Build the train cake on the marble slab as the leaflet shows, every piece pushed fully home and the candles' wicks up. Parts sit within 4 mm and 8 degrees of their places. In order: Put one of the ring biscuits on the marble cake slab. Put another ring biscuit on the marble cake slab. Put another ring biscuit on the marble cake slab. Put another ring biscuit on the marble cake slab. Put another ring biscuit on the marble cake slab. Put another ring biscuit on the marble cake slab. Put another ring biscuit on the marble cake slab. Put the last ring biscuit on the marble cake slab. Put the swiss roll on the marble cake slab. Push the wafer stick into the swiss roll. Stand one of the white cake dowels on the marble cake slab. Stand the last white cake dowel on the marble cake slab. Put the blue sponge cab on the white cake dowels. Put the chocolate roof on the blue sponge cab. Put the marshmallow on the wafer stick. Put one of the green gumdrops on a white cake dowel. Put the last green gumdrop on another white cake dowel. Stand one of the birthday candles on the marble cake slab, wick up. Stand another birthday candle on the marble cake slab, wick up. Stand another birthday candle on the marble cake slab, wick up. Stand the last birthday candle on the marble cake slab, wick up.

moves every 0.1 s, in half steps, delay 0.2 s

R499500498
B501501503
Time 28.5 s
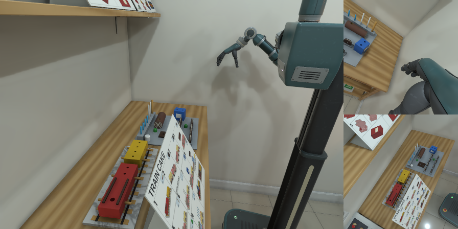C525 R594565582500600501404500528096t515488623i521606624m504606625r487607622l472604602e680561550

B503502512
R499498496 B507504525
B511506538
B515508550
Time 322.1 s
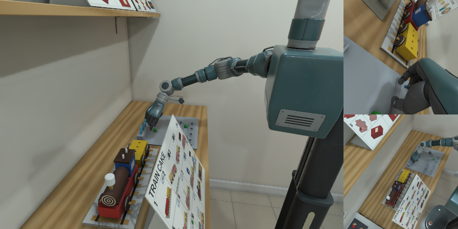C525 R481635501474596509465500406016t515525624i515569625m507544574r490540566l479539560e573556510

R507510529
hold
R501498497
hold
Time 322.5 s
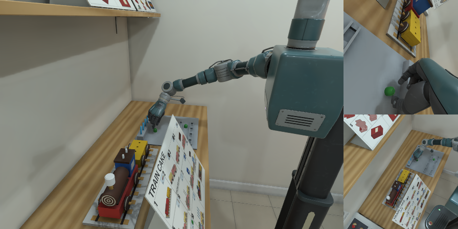C525 R483638510476597510461500408016t515525624i515569625m507544574r490540566l479539560e573558510

hold
hold
hold
R500498496
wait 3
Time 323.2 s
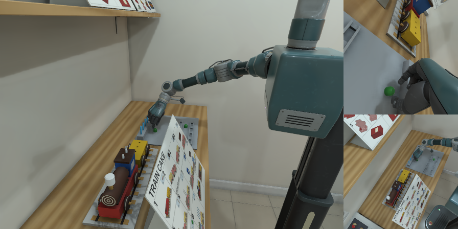C525 R483638509476597510461500408016t515525624i515569625m507544574r490540566l479539560e573558509

R501510497
R501524497e484512489
R500534496
R501530497
R502518496
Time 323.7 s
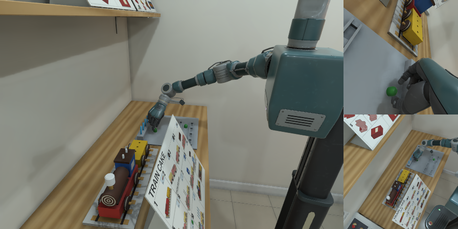C525 R482642509476597510461500408016t515525624i515569625m507544574r490540566l479539560e571560508

R503506498
hold
hold
Rt500502500i500497500
Rt500504500i500495500
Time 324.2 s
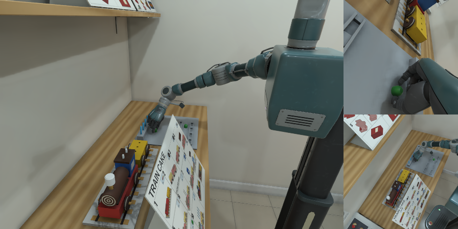C525 R482645509476597510461500408016t515525624i515569625m507544574r490540566l479539560e570561507

Rt500504500i500495500
Rt500504500i500494500
Rt500504500i500494500
Rt500499500i500498500
Rt501503499i501495498m500500499r500500499l500500499
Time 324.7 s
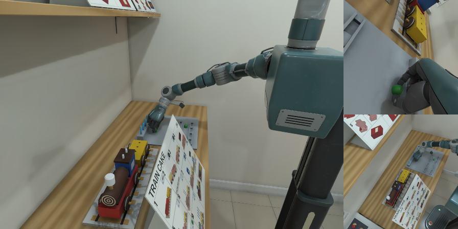C525 R482645509476597510461500408010t515529624i515564626m507544574r490540566l479539560e570561507

R502500499m500500497r500500497l500500498
Rt501507499i501495499l501500497
Rt500505499m500500497r500500497
Rt500505499m500500497r500501498l501501498
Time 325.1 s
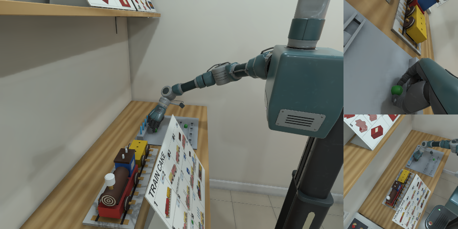C525 R482645509476597510461500408009t515529624i515562625m507544572r490540564l478539558e570561507

Rr500501498
hold
hold
R500480493
R500458486
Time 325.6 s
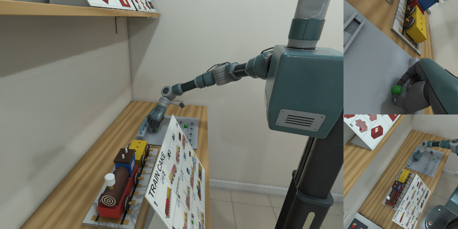C525 R482645509476597510461500408009t515529624i516562626m507544569r490541561l479540556e570561507

R495446470500500500500
R493450448
R486454421e501470509
R482456405e494468506
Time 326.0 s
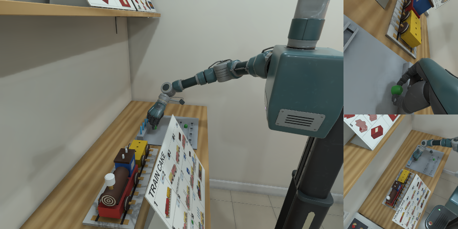C525 R481636504476597510461500408009t515530624i516562626m507544569r490541561l479540556e573557510

R481458396e487474501
R482460393e479476497
R482462393
R480460394
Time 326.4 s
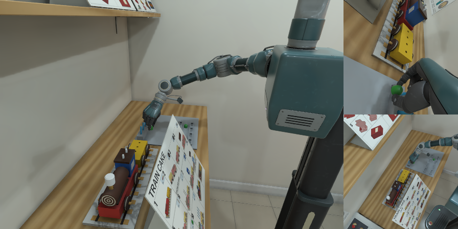C525 R477628484476597510461500408009t515530624i516562626m507544569r490541561l479540556e570550511

R479462392
R479462392e452472481
R481462391
R481462391
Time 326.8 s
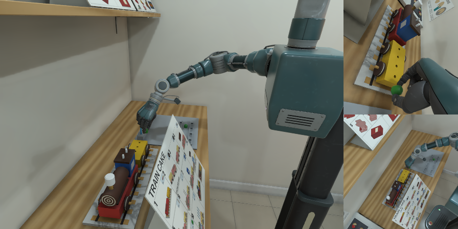C525 R473620463476597510461500408009t515530624i516562626m507544569r490541561l479540556e563545508

R481464391
R479464392e442470461
R479466392
R479466392
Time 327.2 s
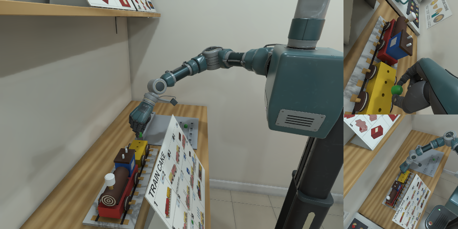C525 R468613442476597510461500408009t515530624i516562626m507544569r490541561l479540556e551539501

R481470391
R481470396e446476444
R485478413
R489486434
